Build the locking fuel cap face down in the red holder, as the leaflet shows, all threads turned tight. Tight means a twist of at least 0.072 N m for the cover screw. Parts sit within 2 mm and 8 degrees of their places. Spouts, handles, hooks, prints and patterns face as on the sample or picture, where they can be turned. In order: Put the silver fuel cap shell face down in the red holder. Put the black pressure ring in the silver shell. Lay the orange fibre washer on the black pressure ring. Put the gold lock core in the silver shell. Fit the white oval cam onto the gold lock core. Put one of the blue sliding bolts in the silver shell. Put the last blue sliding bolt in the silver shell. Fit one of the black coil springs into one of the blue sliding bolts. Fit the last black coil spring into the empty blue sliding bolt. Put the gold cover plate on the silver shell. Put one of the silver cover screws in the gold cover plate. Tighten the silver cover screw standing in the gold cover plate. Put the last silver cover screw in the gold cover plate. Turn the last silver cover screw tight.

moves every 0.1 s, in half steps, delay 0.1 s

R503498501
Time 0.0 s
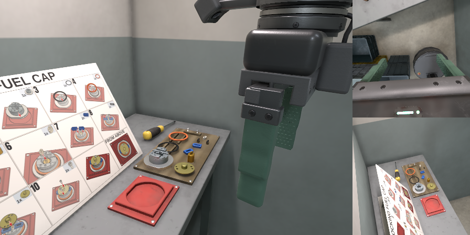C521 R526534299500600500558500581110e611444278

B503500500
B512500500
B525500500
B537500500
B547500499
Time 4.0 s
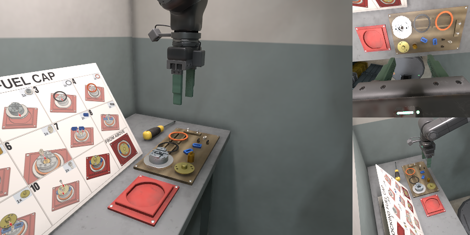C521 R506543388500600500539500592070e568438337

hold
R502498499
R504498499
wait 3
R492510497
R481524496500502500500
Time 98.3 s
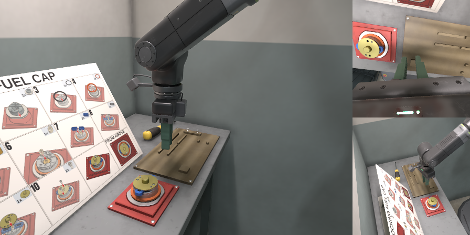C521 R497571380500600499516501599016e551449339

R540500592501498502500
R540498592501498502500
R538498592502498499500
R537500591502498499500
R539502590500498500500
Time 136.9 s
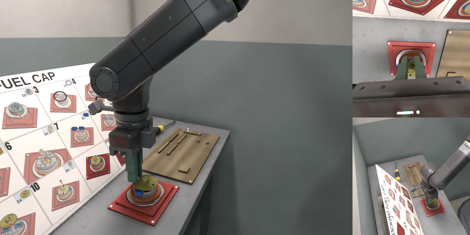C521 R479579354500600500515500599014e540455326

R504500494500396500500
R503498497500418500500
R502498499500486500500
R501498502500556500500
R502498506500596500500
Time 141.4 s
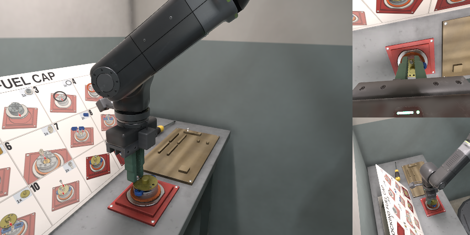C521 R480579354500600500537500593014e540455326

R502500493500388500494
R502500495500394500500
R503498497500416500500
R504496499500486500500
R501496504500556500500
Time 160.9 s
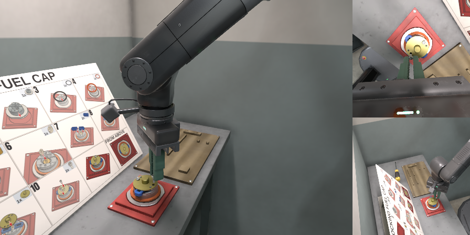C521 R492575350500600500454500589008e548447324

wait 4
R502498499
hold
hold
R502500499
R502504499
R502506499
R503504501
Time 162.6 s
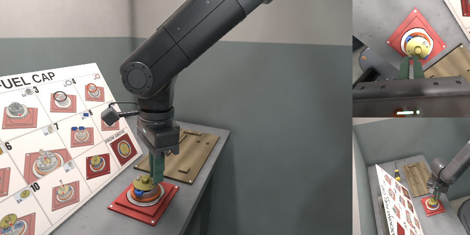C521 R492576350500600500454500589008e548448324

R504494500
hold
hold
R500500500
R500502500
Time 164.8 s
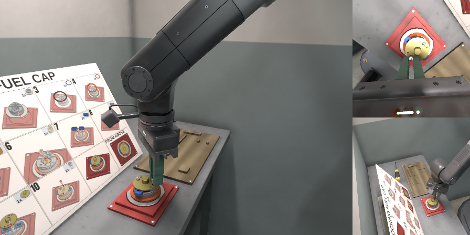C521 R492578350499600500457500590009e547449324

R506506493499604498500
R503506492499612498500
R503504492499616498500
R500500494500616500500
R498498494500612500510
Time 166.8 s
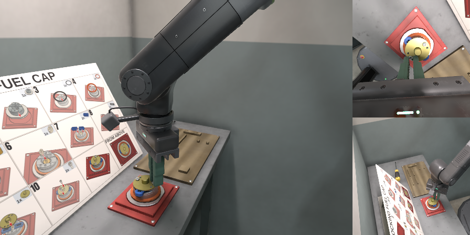C521 R492578350500600500455500589008e546449324

R502498493501608502500
R502498493501614502500
R500498494498614501500
R498498494498614501500
R497498497500612500505
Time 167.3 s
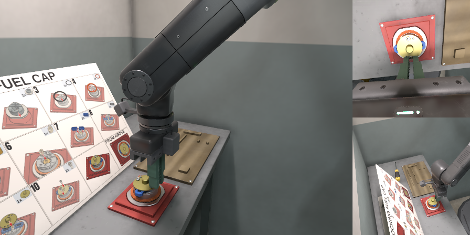C521 R492579349500600500543500591008e546449323

R497498497500604500500
R499498498500584500500
R502498499500516500500
R504498500500442500500
R508498503500404500500
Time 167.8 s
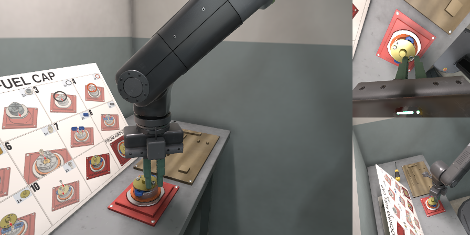C521 R491578348500600500596500529013e545449323

R508498505500390500500
R507498506500386500500
R505498507500386500500
R503500507500388500500
R502500506500388500494
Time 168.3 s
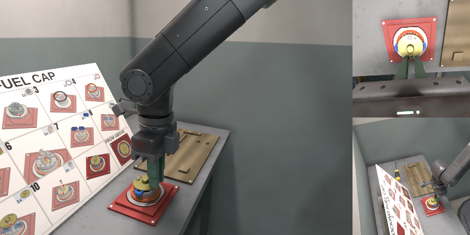C521 R492578349500600500526500597013e546449324

R500498504500396500500
R500498504500418500500
R503498501500486500500
R505498496500556500500
R504498494500594500500
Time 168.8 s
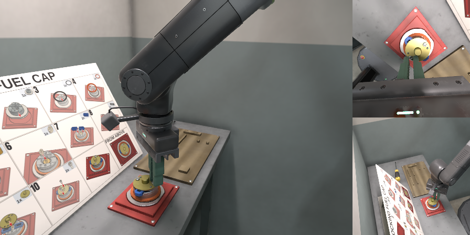C521 R492578350500600500456500590008e546449324

R502498493500610500500
R502498493501614502500
R500498494501614502500
R498498494498614501500
R497498497498612501505
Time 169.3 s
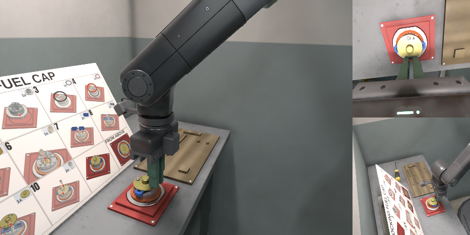C521 R492578349500600501552500585008e546449323

R497498497500604500500
R499498498500582500500
R502498499500514500500
R505500502500444500500
R508500503500406500500
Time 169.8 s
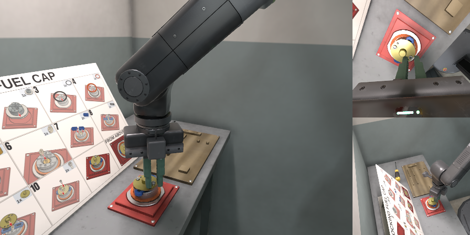C521 R491578348500600500595500530013e546449323

R508498503500390500500
R506498504500386500500
R505498507500386500500
R503498507500386500500
R503498507500390500494
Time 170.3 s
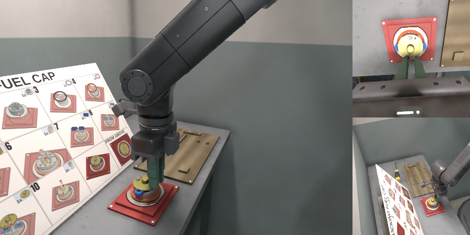C521 R492578349500600500526500597013e546449324

R502500506500408500500
R501500504500432500500
R501498502500464500500
R500498500500488500500
hold
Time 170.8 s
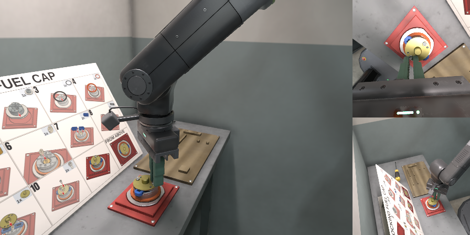C521 R492579350500600500454500589008e546449324

hold
hold
hold
R502498499501526502500
R503498497501556502500
R502498495500584500500
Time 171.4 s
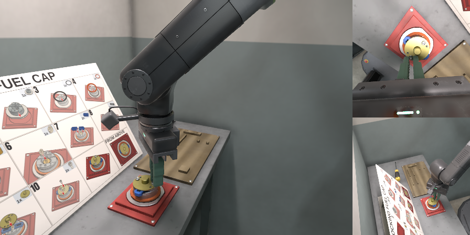C521 R492579350500600500466500594008e546449324

R502498493498604501500
R500498494499612503500
R500498494500614500500
R498498494500614500500
R497498497500612500505
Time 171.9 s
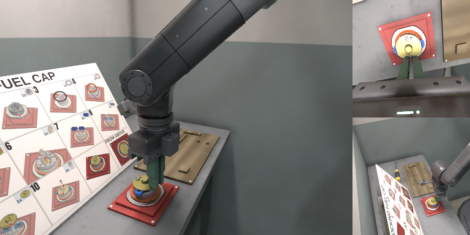C521 R492579348500600500561500579008e546449323

R497498497501604502500
R497498499501584502500
R503498501500514500500
R505498502500442500500
R508498503500406500500
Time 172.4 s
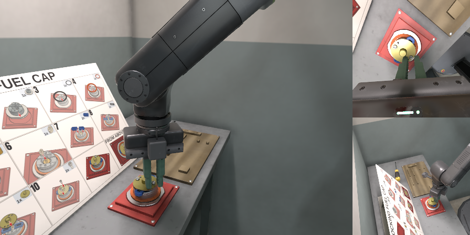C521 R491579348500600500593500537013e545449323

R508498503500392500500
R506498504500386500500
R505498507500386500500
R505498507500386500500
R503498507500388500494
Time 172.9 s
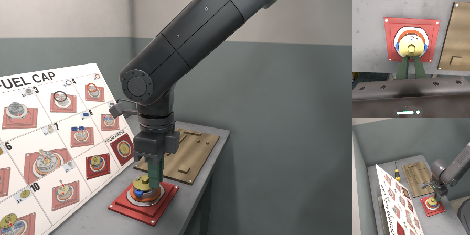C521 R492578349500600500526500597013e546449324

R500498506500396500500
R500500504500416500500
R502500499500486500500
R503500497500558500500
R504500494500594500500
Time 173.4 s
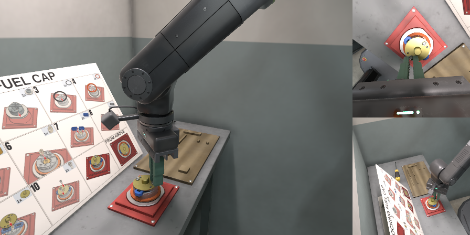C521 R492578350500600500462500593008e546449324

R503500492500608500500
R502500493500614500500
R500500494500614500500
R498500494500614500500
R498500494498612501505
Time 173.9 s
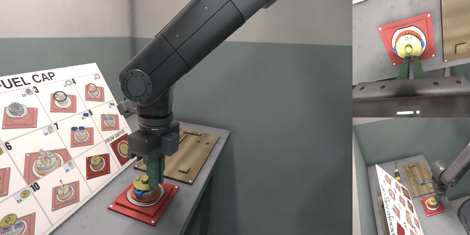C521 R492578348500600500561500579008e546449323

R497498497499604503500
R497498499500584500500
R502498499500516500500
R505498502500444500500
R508498503500404500500
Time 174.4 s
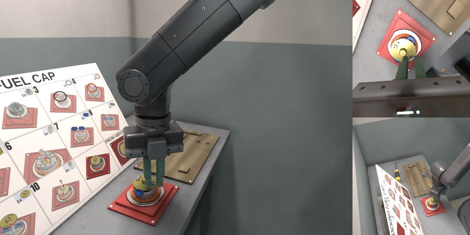C521 R491578348500600500593500536013e546449323

R508500503500390500500
R507500506501386502500
R505498507500386500500
R503498507500386500500
R502498506500388500494
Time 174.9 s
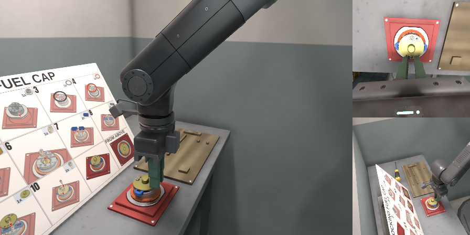C521 R492578349500600500515500599013e546449324

R502498506500396500500
R500498504500416500500
R500498500500486500500
R503500497500558500500
R502500495501596502500
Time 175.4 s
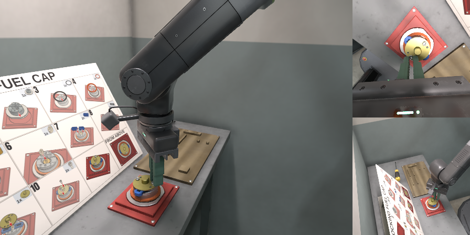C521 R492578350500600500462500593008e546449324

R502498493500608500500
R502498493500612500500
R500498494500614500500
R498498494500614500500
R497498497500614500505
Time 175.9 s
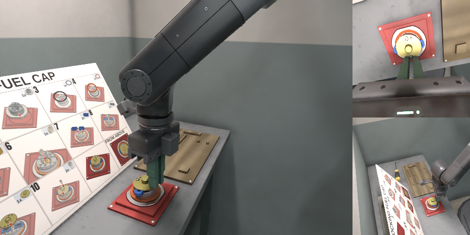C521 R492578348500600500561500579008e546449323

R497498497501606502500
R497498499501582502500
R502498499500514500500
R507498502500444500500
R508500503500404500500
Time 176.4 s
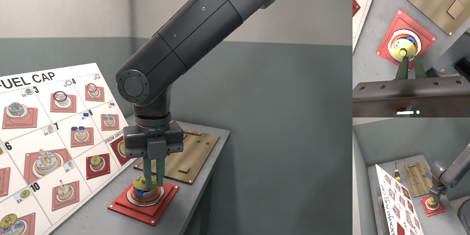C521 R491578348500600500593500536013e546449323

R506500504500390500500
R507498506500386500500
R507498506500386500500
R505498507500386500500
R500498506500388500494
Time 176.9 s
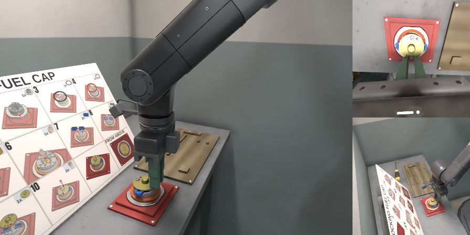C521 R492578349500600500515500599013e546449324

R500498506500396500500
R500500504500418500500
R502500499500486500500
R503498497500556500500
R504498494500596500500
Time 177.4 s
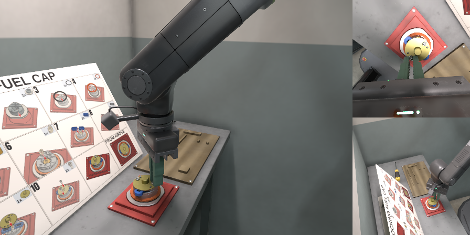C521 R492578350500600500462500592008e546449324

R503498492500610500500
R502498493500612500500
R500498494500614500500
R499498496500614500500
R497498497501612502505
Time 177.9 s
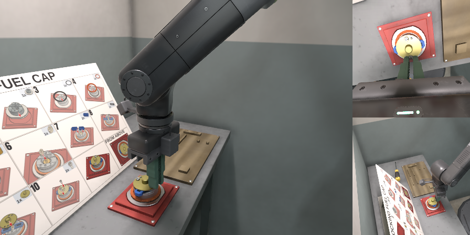C521 R492578348500600500561500579008e546449323

R497498497501604502500
R497498499498584501500
R502498499498516501500
R506498500500444500500
R507498502500404500500
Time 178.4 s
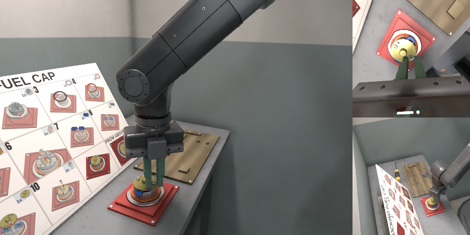C521 R491578348500600500593500536013e546449323

R507500506500390500500
R507500506500386500500
R507498506500386500500
R503498507501386502500
R500498506501390502495
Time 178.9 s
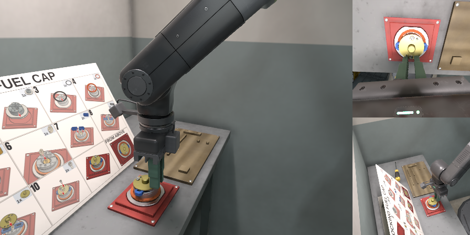C521 R492578349500600500515500599013e546449324

R501498504500408500500
R501498504500432500500
R501498502500464500500
R503498501500488500500
hold
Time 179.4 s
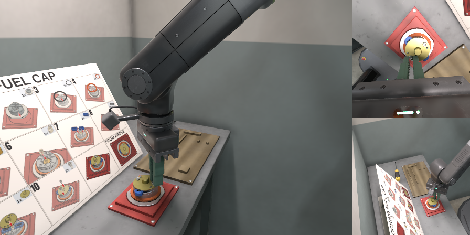C521 R492578350500600500454500589008e546449324

hold
R502500499500500500497
hold
hold
R504500499500528500500
R503500497500558500500
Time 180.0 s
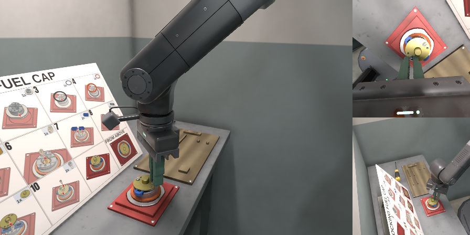C521 R492578350500600500453500588007e546449324

R502500495500582500500
R502500493500602500500
R502500493500612500500
R500498494500614500500
R498498494500614500500
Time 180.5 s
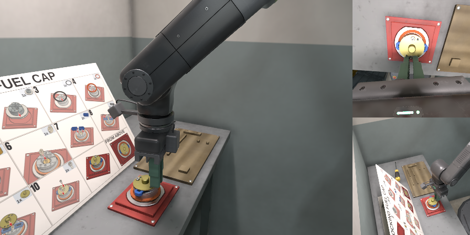C521 R492578349500600500532500595007e546449323

R498498494500612500506
R497498497500604500500
R497498499500584500500
R502498499501516502500
R507500502501444502500
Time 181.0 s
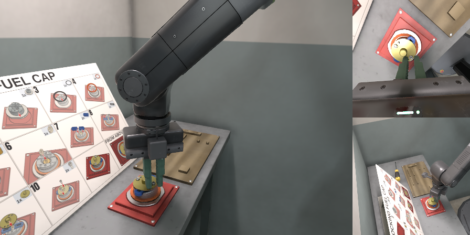C521 R491578348501600500597499526013e545449323

R508498503500404500500
R507498506500390500500
R507500506500386500500
R505500507500386500500
R502500506500386500500
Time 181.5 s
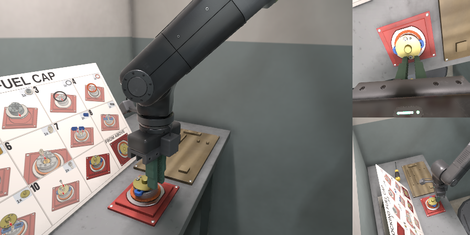C521 R492579349500600500546500589013e546449323

R502498506500388500494
R502498506500396500500
R500498504500416500500
R503500501500486500500
R503498497500558500500
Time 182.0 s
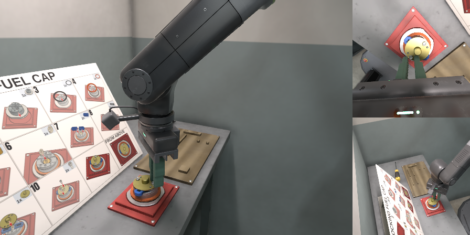C521 R492579350500600500452500588008e546449324

R504498494500596500500
R502498493500608500497
R500498494500612500500
R500498494500614500500
R498498494500614500500
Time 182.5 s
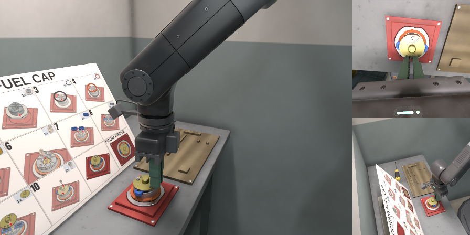C521 R492579349500600500532500595008e546449324

R497498497500612500506
R497498497500604500500
R497498499501584502500
R502498499501516502500
R507498502500444500500
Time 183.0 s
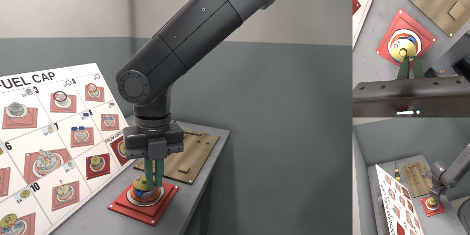C521 R491579348500600500595500532008e545449323

R508500503500404500500
R506500504500390500500
R506498504500386500500
R507498506500386500500
R505498507500386500500
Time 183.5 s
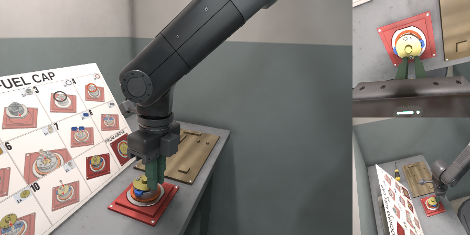C521 R492579349500600500546500589014e546449323

R501498508500388500494
R500500506500396500500
R501500504500418500500
R502498499502486499500
R503498497500556500500
